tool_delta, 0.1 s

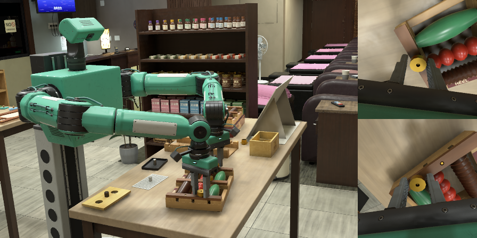R 44 546 1225, 0 100 1, -73 0 68, 34. L 111 547 1469, 0 100 0, -78 0 -62, 34. Base. Camera 608, -1 24 97, 100 5 0

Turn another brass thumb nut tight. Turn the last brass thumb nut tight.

R500500500500500447500 L501500499500500447500 B500500500
